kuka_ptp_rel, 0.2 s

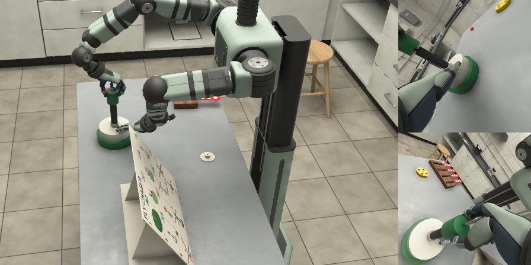R joints 112 -7 -5 64 -37 -83 -148, 483 -163 217, 0 -2 -100, -99 -11 0, 37, tips 12 14 104, 21 64 105, 4 62 105, -8 36 47. L joints 87 -2 41 97 10 37 -54, 400 -87 46, 5 -5 -100, -68 73 -7, 26, tips 47 -87 62, 22 -120 81, 4 -131 83, -15 -122 81. Torso joints 810. Base. Camera 547 1464 1292, -19 -77 -61, -98 21 4

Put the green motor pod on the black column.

R: PTP_REL {A1 0.28, A2 7.88, A3 7.34, A4 1.63, A5 6.32, A6 2.21, A7 10.77}
R: GRIP(21.8)
L: PTP_REL {A1 0.05, A2 0.06, A3 -0.02, A4 0.11, A5 -0.02, A6 0.04, A7 -0.01}
L: GRIP(10.7)
